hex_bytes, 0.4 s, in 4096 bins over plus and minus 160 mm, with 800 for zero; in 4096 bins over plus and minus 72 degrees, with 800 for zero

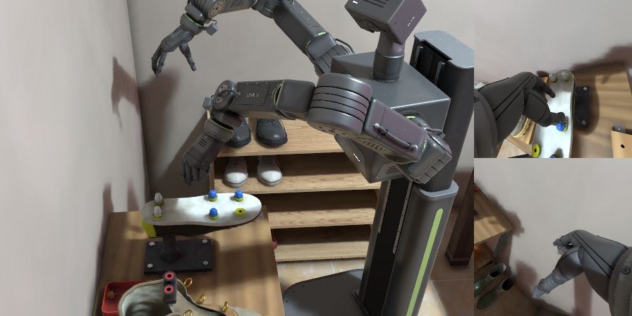R -164 655 1292, 0 100 0, -96 0 -28, 81, tips 13 -10 103, 18 89 104, 3 90 105, -11 90 102, -24 88 86. L -89 747 944, -3 100 7, 73 -3 68, 21, tips 12 -16 104, 13 -63 105, 5 -36 62, -8 -34 55, -18 -33 50. Base. Camera 963, 0 59 81, 100 0 0

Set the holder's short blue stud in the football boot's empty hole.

80080080080080080000080080080080080080080080080080080080080080080083ACA189581A7E085BBDD800800800800800800800800800800800800800800800800800800
